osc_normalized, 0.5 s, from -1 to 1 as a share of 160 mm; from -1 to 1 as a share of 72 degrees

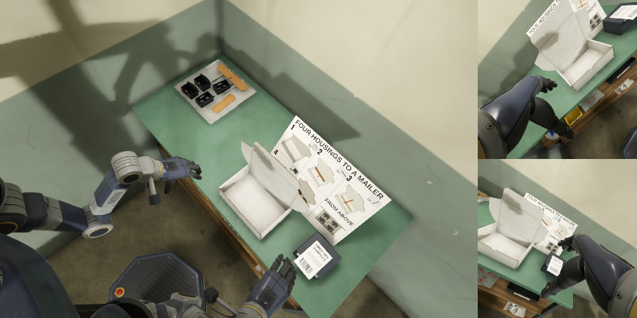R 340 -377 1099, 35 10 -93, 92 -21 32, 96, tips 15 -12 123, 21 106 124, 4 106 125, -13 107 122, -28 104 102. L 424 3 1040, 0 -1 -100, -90 44 -1, 96, tips 15 12 123, 21 -106 124, 4 -106 125, -13 -107 122, -28 -104 102. Base. Camera 232 -338 1906, 39 25 -89, 57 -82 2

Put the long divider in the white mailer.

[0.012, 0.011, 0.000, -0.001, 0.001, 0.000, -1.00, 0.000, 0.000, 0.000, 0.000, 0.000, 0.000, 0.000, 0.000, 0.000, 0.000, 0.000, 0.000, 0.000, 0.000, 0.000, 0.011, 0.011, -0.005, 0.000, 0.000, 0.000, -1.00, 0.000, 0.000, 0.000, 0.000, 0.000, 0.000, 0.000, 0.000, 0.000, 0.000, 0.000, 0.000, 0.000, 0.000, 0.000, 0.573, 0.386, -0.072]
